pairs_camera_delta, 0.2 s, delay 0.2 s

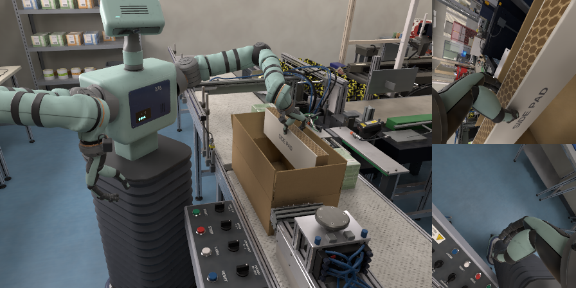R -228 113 756, 61 59 53, -72 68 8, 24, tips 12 21 104, 18 58 105, 3 58 105. L 291 -48 1211, -9 69 72, -97 9 -21, 39, tips 13 -12 104, 18 -63 105, 3 -64 105. Base. Camera 780, 0 -89 -46

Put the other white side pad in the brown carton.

R: position x=+0 y=+0 z=+0 rotation rx=+0.0 ry=+0.0 rz=+0.0 grip=-1 thumb thumb_x=+0 thumb_y=+0 thumb_z=+0 middle middle_x=+1 middle_y=+0 middle_z=+0 | L: position x=+3 y=+15 z=-2 rotation rx=+0.3 ry=+1.0 rz=-0.9 grip=-14 thumb thumb_x=+1 thumb_y=-17 thumb_z=-3 index index_x=+0 index_y=+11 index_z=-2 middle middle_x=+0 middle_y=+7 middle_z=-2 | base forward=+0 left=+0 turn_left=+0.0
